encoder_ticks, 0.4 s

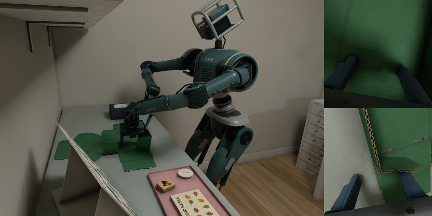R joints 79 37 -105 116 50 -74 4, 433 -118 42, 37 -1 -93, 93 -8 37, 61. L joints 78 21 -102 67 105 -57 -55, 535 50 17, -3 -38 -93, -100 8 0, 75. Torso joints 378. Base. Camera 770 1066 532, -35 -89 -30, -93 36 2
2952,2465,848,3369,2616,1209,2091,61,2940,2292,884,2815,3247,1404,1420,75,378,0,0,2048

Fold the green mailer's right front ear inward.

2943,2356,888,3273,2707,1182,2071,16,2924,2281,880,2794,3246,1408,1409,76,377,0,0,2048
